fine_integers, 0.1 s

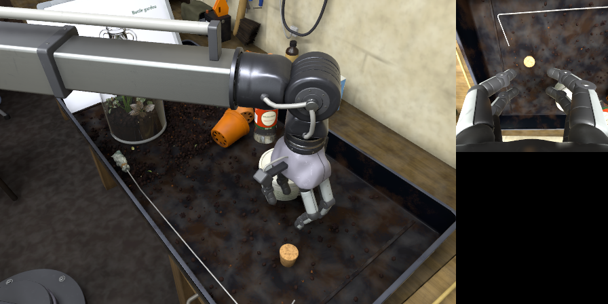R 24 -924 185, 0 0 -100, 66 75 0, 50, tips 18 -33 147, 18 33 147, -18 33 147, -18 -33 147. Camera -392 -889 696, 71 14 -69, 18 -98 -1
2384,-92382,18497,11150,29358,-7,5002,1842,-3310,14662,1842,3292,14650,-1842,3292,14650,-1842,-3276,14681

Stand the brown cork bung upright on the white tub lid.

2386,-92382,15697,11147,29354,-2,5050,1842,-3322,14666,1842,3336,14683,-1842,3336,14683,-1842,-3309,14686
